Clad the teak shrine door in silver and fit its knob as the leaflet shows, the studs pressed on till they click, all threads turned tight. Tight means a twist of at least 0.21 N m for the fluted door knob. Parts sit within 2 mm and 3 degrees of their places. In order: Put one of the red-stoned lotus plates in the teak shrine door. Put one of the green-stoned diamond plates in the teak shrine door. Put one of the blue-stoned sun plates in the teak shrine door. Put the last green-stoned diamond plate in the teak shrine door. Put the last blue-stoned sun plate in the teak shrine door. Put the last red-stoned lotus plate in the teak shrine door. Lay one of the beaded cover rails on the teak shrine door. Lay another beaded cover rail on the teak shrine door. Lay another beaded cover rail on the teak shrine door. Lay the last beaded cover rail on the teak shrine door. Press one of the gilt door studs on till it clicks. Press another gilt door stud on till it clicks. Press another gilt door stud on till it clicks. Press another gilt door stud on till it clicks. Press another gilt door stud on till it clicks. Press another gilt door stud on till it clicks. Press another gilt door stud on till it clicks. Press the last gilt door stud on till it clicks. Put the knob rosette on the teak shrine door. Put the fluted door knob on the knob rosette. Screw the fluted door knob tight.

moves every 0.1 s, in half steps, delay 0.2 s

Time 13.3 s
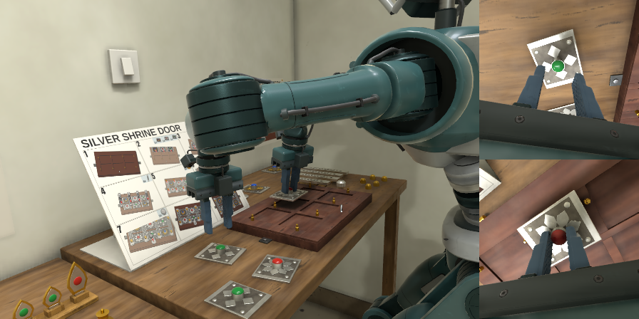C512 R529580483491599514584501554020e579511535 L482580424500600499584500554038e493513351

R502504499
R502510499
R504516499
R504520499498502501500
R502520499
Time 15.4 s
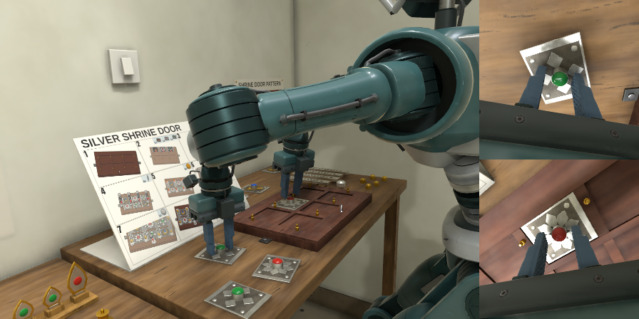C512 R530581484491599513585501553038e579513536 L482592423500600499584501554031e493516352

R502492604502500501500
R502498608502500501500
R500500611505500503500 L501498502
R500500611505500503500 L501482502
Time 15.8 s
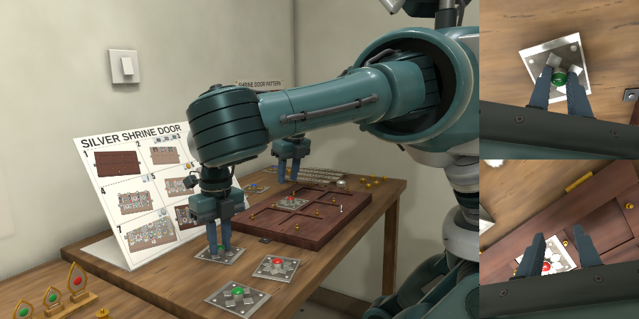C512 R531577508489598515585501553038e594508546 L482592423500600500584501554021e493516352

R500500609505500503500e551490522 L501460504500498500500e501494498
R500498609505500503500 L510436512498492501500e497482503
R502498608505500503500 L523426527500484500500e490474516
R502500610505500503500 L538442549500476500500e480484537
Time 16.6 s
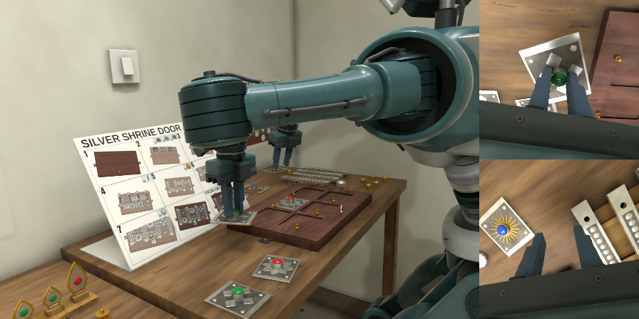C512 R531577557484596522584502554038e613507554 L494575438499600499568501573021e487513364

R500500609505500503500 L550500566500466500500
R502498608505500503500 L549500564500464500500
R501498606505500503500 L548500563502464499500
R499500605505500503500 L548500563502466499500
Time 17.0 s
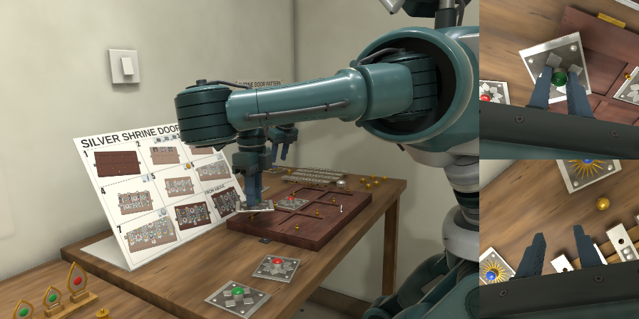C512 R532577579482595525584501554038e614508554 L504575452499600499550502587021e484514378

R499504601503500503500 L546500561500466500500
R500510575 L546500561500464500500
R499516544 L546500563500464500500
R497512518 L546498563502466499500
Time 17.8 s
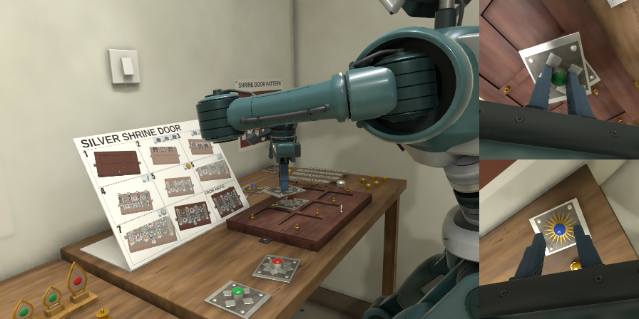C512 R532580605481594528584501554038e606513552 L528575482499600499494501600021e490519418

L559500578502466499500
L559504578500470500500
L553510572500476500500
L535520548502484501500
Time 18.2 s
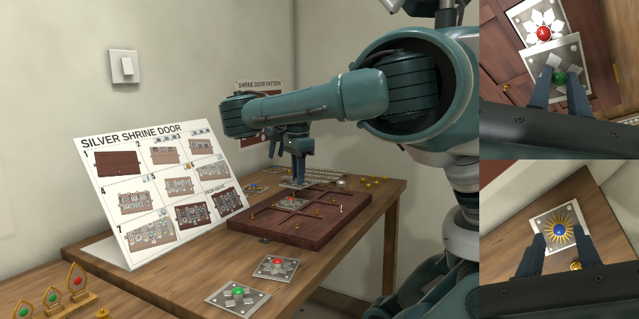C512 R532580605481594528584501554038e606513552 L539576497499600499472501596021e498520431

L516526524502492501500
L504518507
hold
L500500500
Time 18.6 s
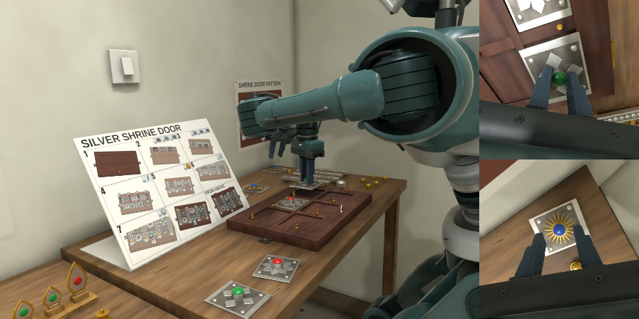C512 R532580605481594528584501554038e606513552 L546580506498600499462500592021e507522442

hold
hold
L500504500
L500508500
L500516500501500498500
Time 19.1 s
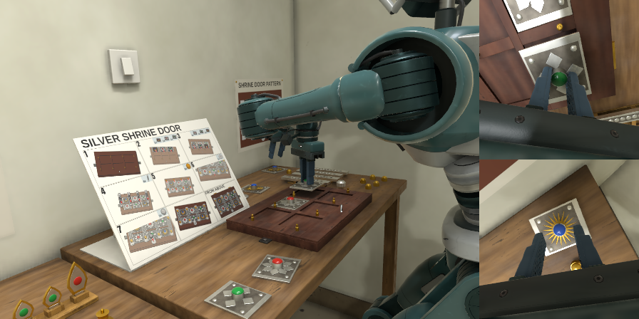C512 R532580605481594528584501554038e606513552 L546581506498600500462500593021e507522442

L500520500
L498522501
L500520500
L500514500
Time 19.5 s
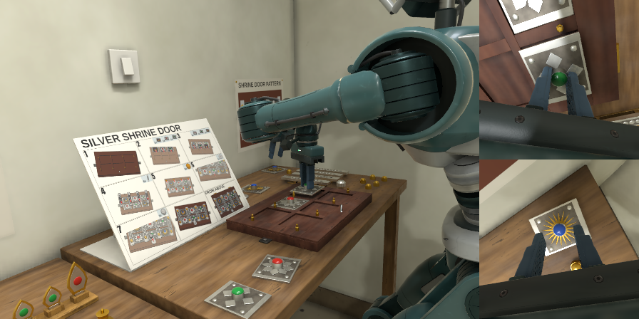C512 R532580605481594528584501554038e606513552 L546585506500600500462500593021e507525441

L500508500
L500504500
hold
hold
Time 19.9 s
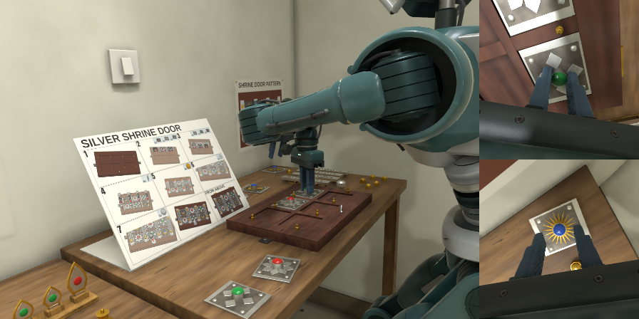C512 R532580605481594528584501554038e606513552 L546587506499600500462500593021e508526441

R498506501 L500502500500500500512
R496514501500498500500
R494526502
R496536501502498499500
R498540499
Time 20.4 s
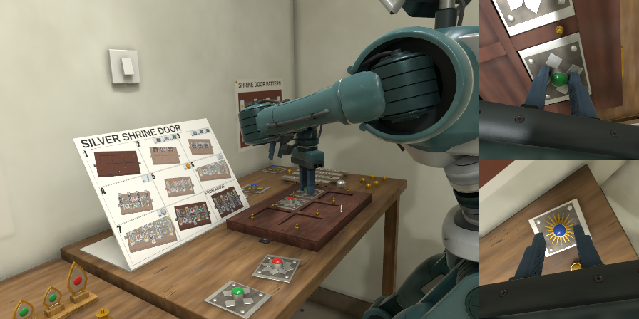C512 R532582606480594528584501554038e605515551 L546587506499600500462499593033e508526441

R498538501 L500496500
R500528500 L500482500
R500516500501500502462 L499464496500500500505
L490456476
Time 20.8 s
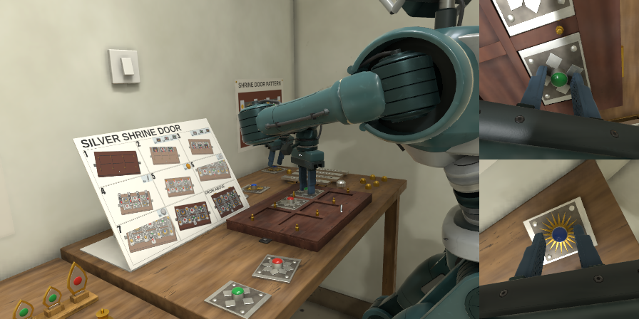C512 R531589606481594529584501555038e603519550 L546587506499600500462499593033e508526441

R500502500 L479460452
L468474428499502498500
L463490413
L461498405498504501500
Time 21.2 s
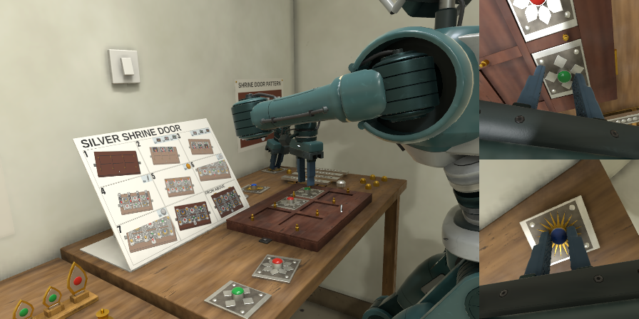C512 R532592606480594529584501555021e603520550 L543578500499600501462499593038e503521437

R500496500 L460500403498504501500
R500480500 L458502404498504501500
R499458498 L458502404498504501500
R499434484 L460502403498504499500
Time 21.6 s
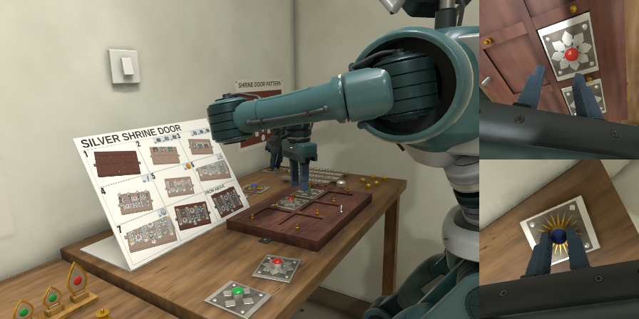C512 R531592605480594529584501555021e603520550 L535577480500600501465499593038e491521419

R498420465499498498500 L460502403498504499500
R495438437 L461502405500504500500
R490466413500498500500 L461502405500506500500
R489486401500496500500e521478508 L461502405498506499500
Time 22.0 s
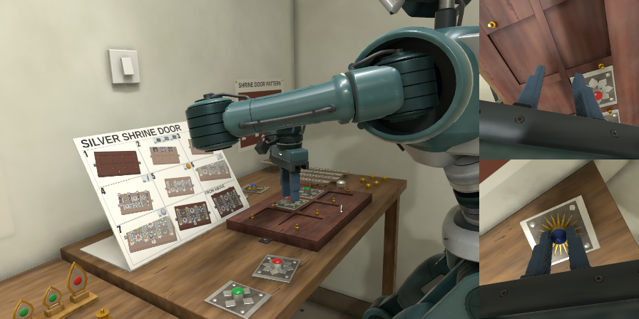C512 R531576600480594529583501556021e609510553 L524577457500600500468500595038e484519390

R490496399e511484503 L461500405498504499500
R489502397498498501500e500486500 L461500405498504501500
R489500395498496501500e491492499 L461502405500504500500
R489500395 L459502406500504500500
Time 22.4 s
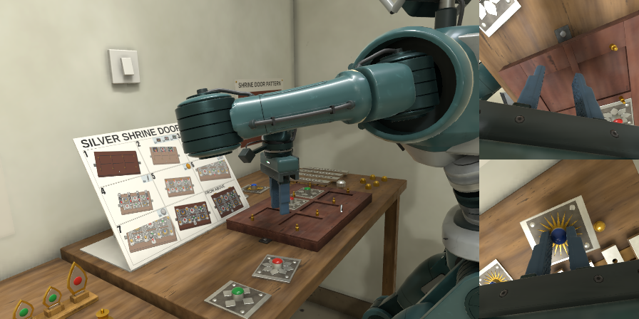C512 R528574581479594528582501557021e613507554 L516577438500600500471500596038e486517369

R487500395500496500500 L459500406500504500500
R487500395500496500500 L459500408498504501500
R487500397500496500500 L459500408498504501500
R487500397500496500500 L459500406500504500500
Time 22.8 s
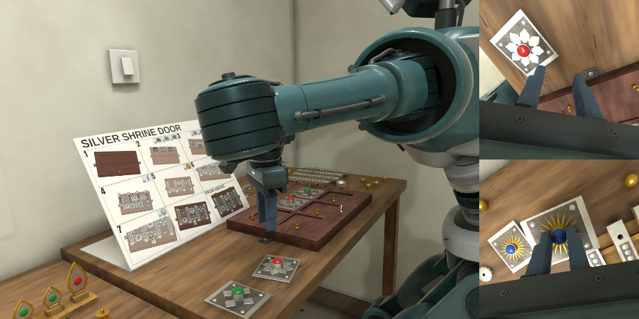C512 R525574554479594527580501560021e608506553 L506577415500600500475500597038e502512338

R489500397499496498500 L459500406
R489500395499496498500 L459502408500502500500
R487500395498496501500 L461506414e568484456
R487500397498496501500 L472512437499502502500e546494473
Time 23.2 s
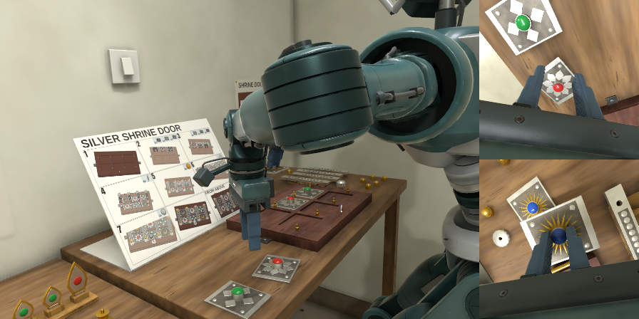C512 R523574531479594526579501562021e599506549 L496577394501600500477500597038e520506322

R489500397500496500500 L485518465
R489502397500496500500 L493514485
R487502395500496500500
R487500395498496501500
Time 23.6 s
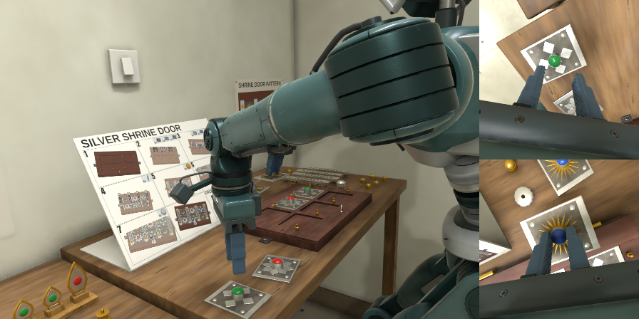C512 R520574508478594525577501564021e586506541 L491580382500600499478501598038e526505319

R489500397498496501500
R489500397500496500500
R487500397500496500500
R488506399
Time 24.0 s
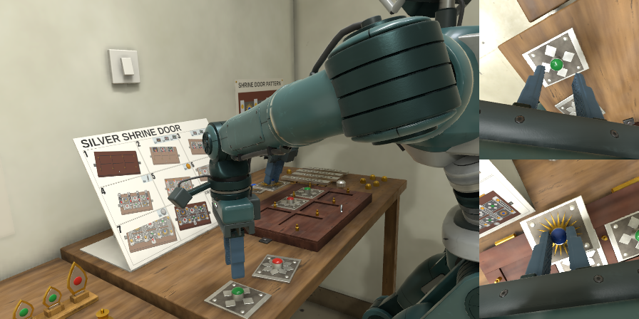C512 R517574485477594524575501566021e572508529 L491580382500600499478501598038e526505319

R491512409
R493522437
R496528472500498500500
R498520492
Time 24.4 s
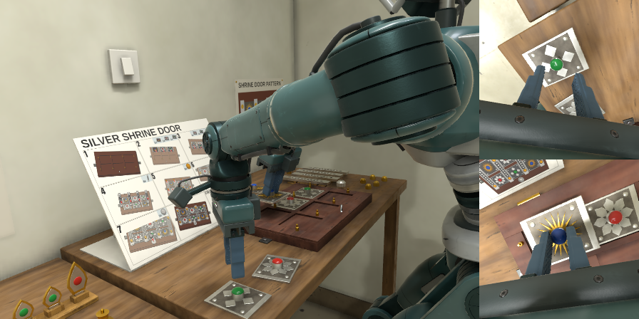C512 R514576463477594524574501567021e562510514 L491580382500600499478501598038e526505319

hold
hold
hold
R500504500
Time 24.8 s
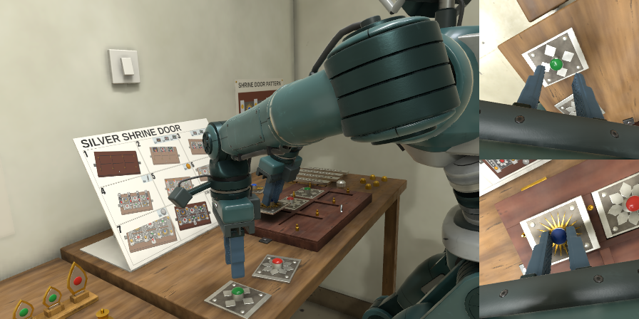C512 R514579461477594523574501568021e562512513 L491580382500600499478501598038e526505319

R500508500
R500516500501500502500
R500520500
R500522500
R500520500
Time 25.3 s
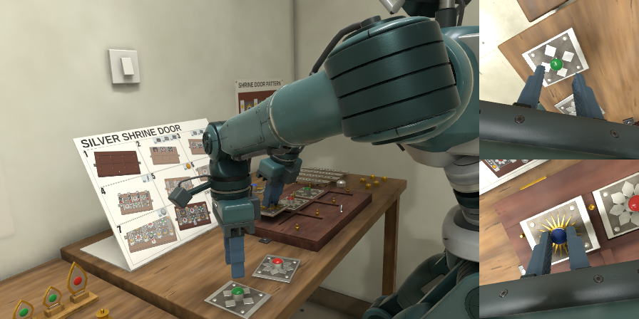C512 R514581461477594523574501568021e562513513 L491580382500600499478501598038e526505319

R500514500
R500510500
hold
hold
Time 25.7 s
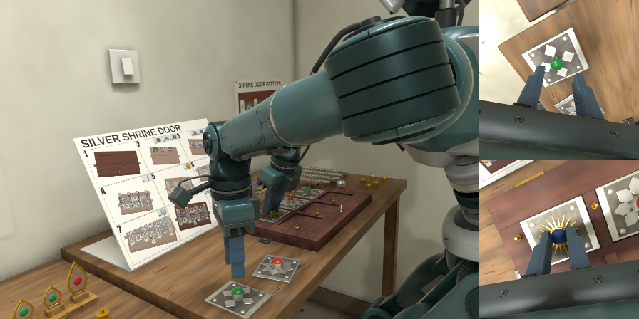C512 R514586461476594524574502568021e562515512 L491580382500600499478501598038e526505319

R501502502500500500513 L499506498
L501514496
L503526495
L503536497
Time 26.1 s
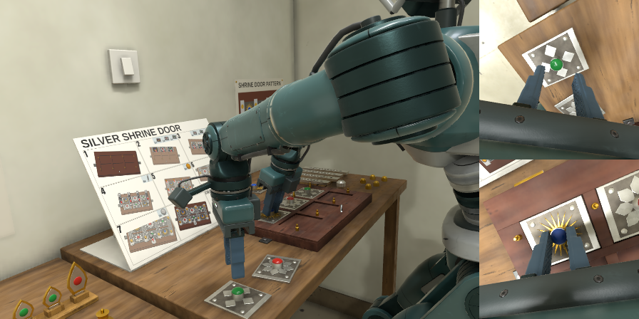C512 R514586462476594524574501568028e562515513 L491581381500600499478501598038e526505319

L501540498
R500496500 L500536500
R500480500 L500526500
R501462504500500500504 L500516500500500500462
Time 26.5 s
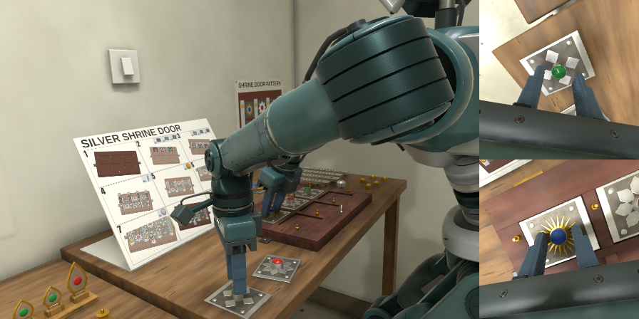C512 R514586462476594524574502568034e562515513 L492589381500600499478501598038e523505320

R501456529498504499500
R502462560495510497500 L500502500
R502478587493518496500
R501494600490526495500
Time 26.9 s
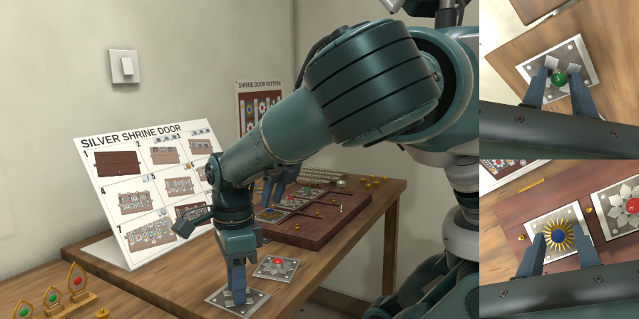C512 R514580464477594523574502567038e563512516 L492592381500600499478501598027e523505320

R501500606488530495500
R501500604486532496500 L500498500
R497502601486534494500 L500482500
R494502598486534494500 L501460504
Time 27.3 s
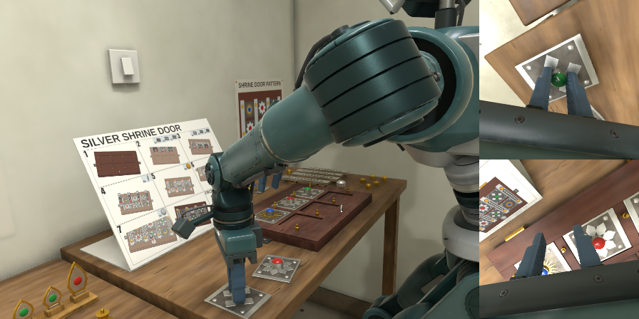C512 R515577488485597519587504550038e576510533 L492592381500600499478501598021e523505320

R492500597486534494500 L509436516500510500500
R490500597486534494500 L516424533500520500500
R485500601486532496500 L527442554500526500500
R481500602486532496500 L537470574499532498500
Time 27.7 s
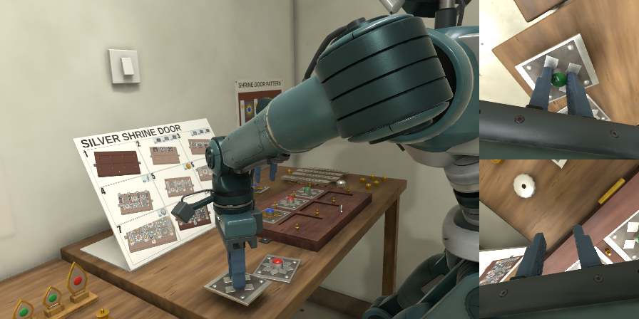C512 R514577508492599512596504528038e582512539 L492584382500600499481501598021e525505319

R478502601488528495500 L539488580499534498500
R477506595491522497500 L539496578500536500500
R481514568495516497500 L537500574500536500500
R489518539498508499500 L536500571500536500500
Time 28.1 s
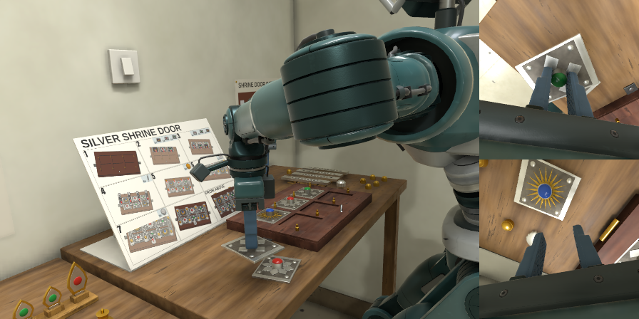C512 R509577533498600501600502502038e584514540 L501575399500600499507501600021e511508328

R494514514 L533500567500534500500e437516567
L533500565502534499500e444512571
L532500563500536500500e447512573
R500500500 L532500563500536500500e451510580
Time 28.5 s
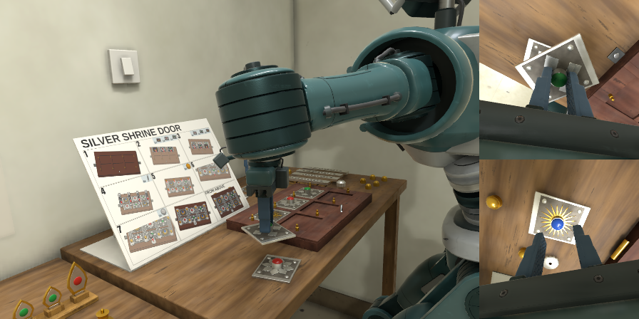C512 R507580541499600499600501496038e582516538 L509575415499600499534501594021e497512343

L532498563500536500500
L533498561500534500500
L535500560502534499500
L538500562502536499500
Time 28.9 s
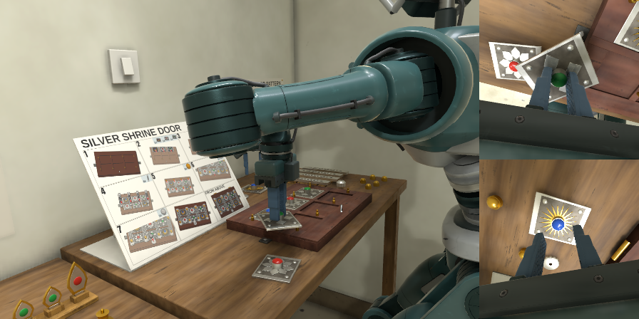C512 R507580541499600499600501496038e582516538 L516575429499600499559502581021e488515362

L538500562500536500500
L540500563500534500500
L545500564500534500500
L548498567500536500500
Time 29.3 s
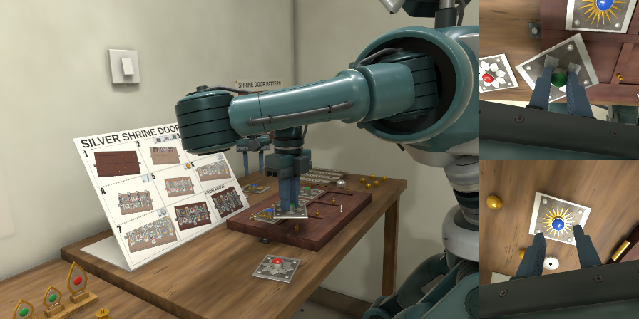C512 R507581541499600500600501496038e582516538 L525575443499600499578501562021e484517383

L553498570502536499500
L558500572502534499500
L560506574500532500500e523502604
L556512568500526500500e529500594
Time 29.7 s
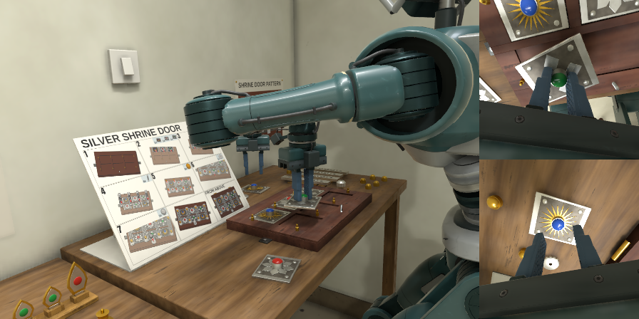C512 R507581541499600500600501496038e582516538 L535575456499600499591501542021e485519400

L539520547502518499500e524510559
L518524524502510499500
L506518506
hold
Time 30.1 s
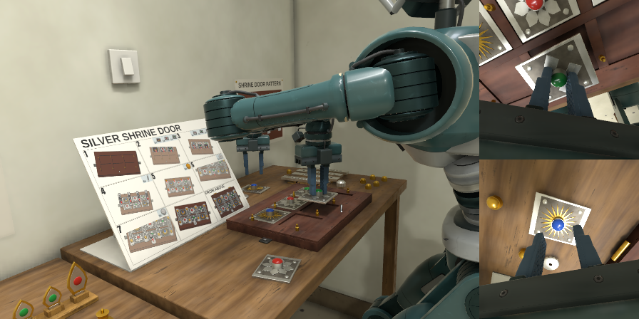C512 R507581541499600499600501496038e582516538 L546578470499600499597501523021e491520420

L500500500
hold
hold
L500504500
L500508500
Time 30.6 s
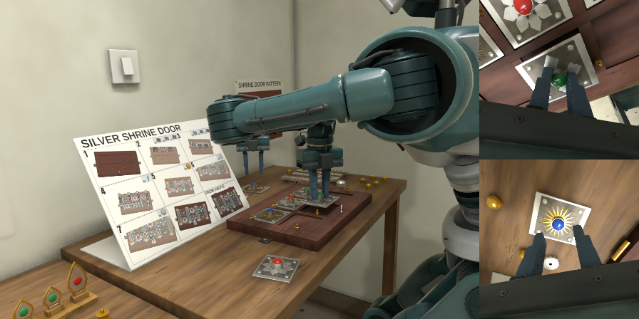C512 R507580541499600499600501496038e582516538 L547580471499600500598501521021e492521421

L499514502499500498500
L499520502
L499522502
L501520502
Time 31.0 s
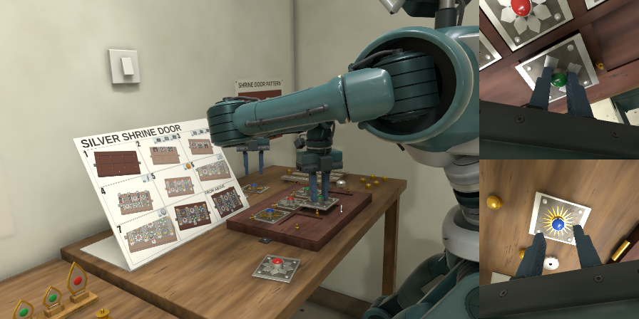C512 R507580541499600499600501496038e582516538 L547583471500600500598500521021e492522420

L502514499
L500510500
hold
hold
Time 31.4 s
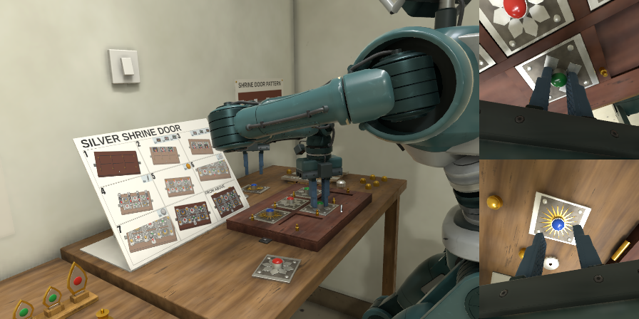C512 R507580541499600499600501496038e582516538 L547587471500600500598500521021e493525420

R500506500 L500502500500500500513
R498514499
R498528499
R498536499
R499540498
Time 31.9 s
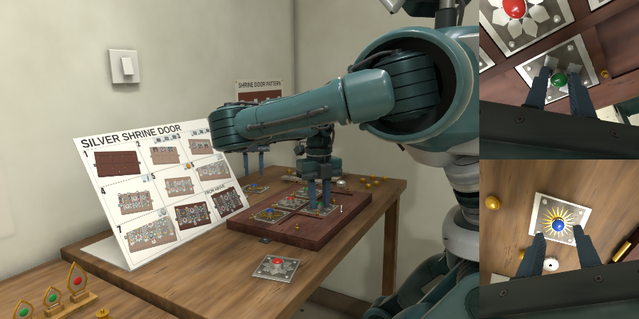C512 R507582541499600499600501496038e582516538 L547587471500600500598500521031e493525420

R500538500 L500496500
R500528500 L499482498
R500516500500500500463 L496466495500498500504
R500506500 L489458478499496498500
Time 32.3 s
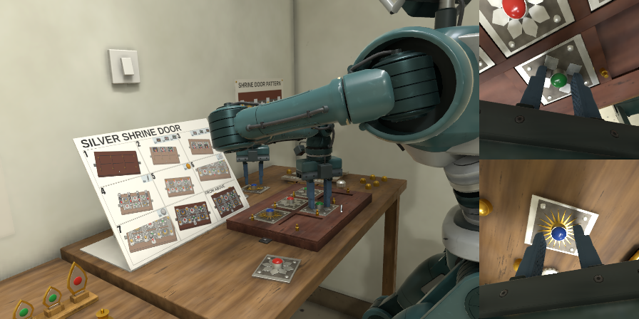C512 R507591541499600499600501496038e581521536 L547586471500600500598500521034e492524420

L477458459499492498500
L466474435498484499500
L456490417495476497500
L452498412493472496500
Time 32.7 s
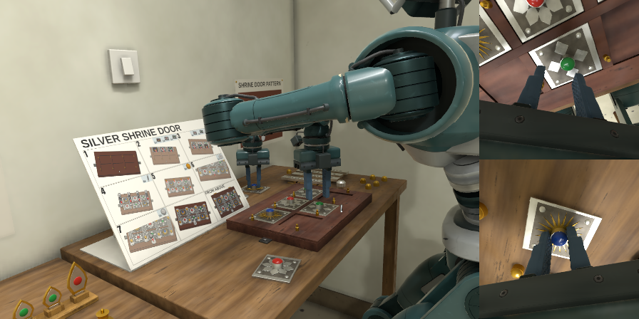C512 R507592541499600499600501496021e580522535 L543578465501600500596499526038e488520410

R499498498 L452500412493470496500
R500482500 L455500413493468496500
R501460498500498500500 L455500415493466496500
R510436491500488500500 L456500417493466496500
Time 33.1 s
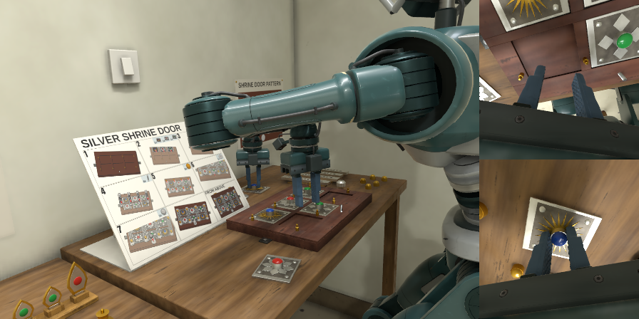C512 R507592541499600499600501496021e581521536 L532577445504600495588498547038e484518385

R524426482500476500500 L455500415493466496500
R537440472500470500500 L453500414493468496500
R547464463499468498500 L453500414493470496500
R550484458499466498500 L453502416493472496500
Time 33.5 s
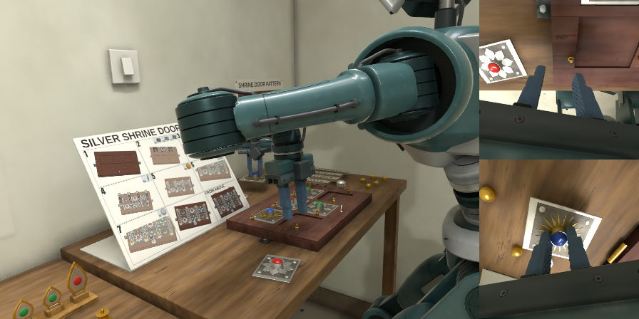C512 R510578538499600500600501509021e587514542 L522577426509599492573499568038e490516358

R548494458498464499500 L455504420495476497500
R547500461498464499500 L467510441498486499500
R545502463500466500500 L481516466498494501500
R546502465500466500500 L491512486
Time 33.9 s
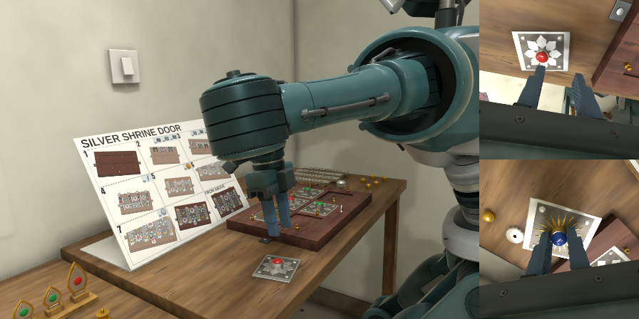C512 R520575529499600499595501532021e593512546 L513577410513599490559500581038e499512341

R543502464499466498500 L497504497
R541502464499466498500
R542500466499466498500
R542500466500466500500
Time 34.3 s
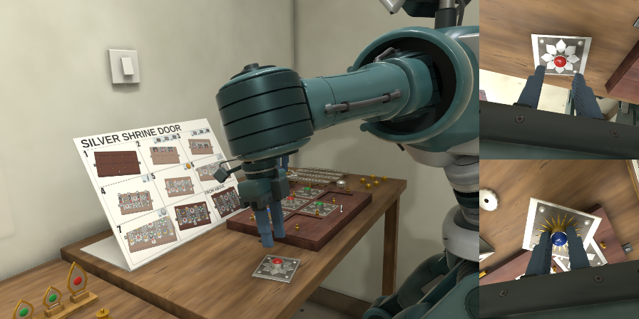C512 R531575520499600499581501558021e601512550 L510580405514599490557501582038e502512337

R541500464500464500500
R541500464499464498500
R543500464499466498500e514494506
R545500461500466500500e514492506
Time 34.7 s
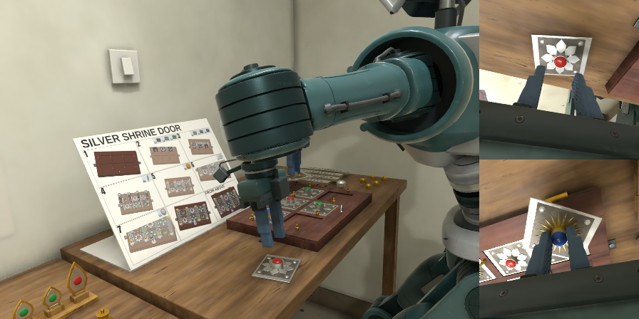C512 R539575513499600499565501576021e604512551 L510580405513599490557501582038e502512337

R547500461500466500500
R550500460499466498500
R554502456499466498500
R556506451500466500500
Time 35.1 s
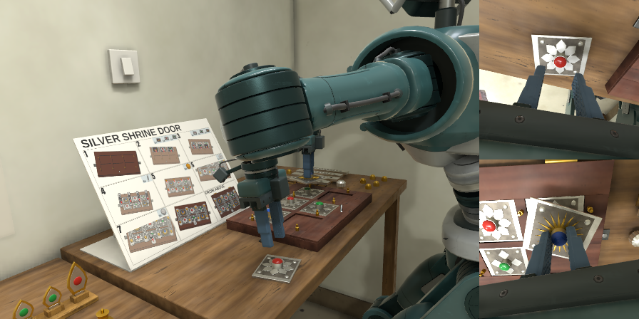C512 R549575504499600499543501590021e607511552 L510580405513599490557501582038e502512337

R558510451500470500500
R542520466499480498500
R522526483499488498500
R506518494
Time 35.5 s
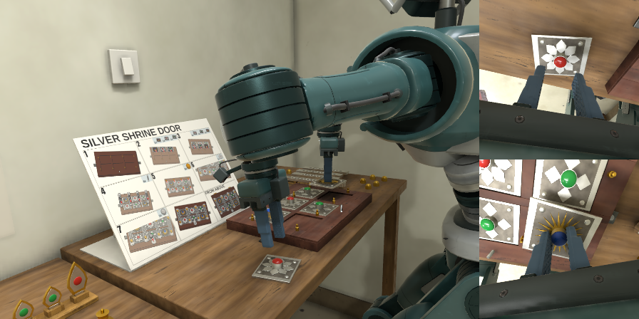C512 R561576494499600499519501598021e609513552 L510580405513599490557501582038e502512337

R501506498
hold
hold
R500502500
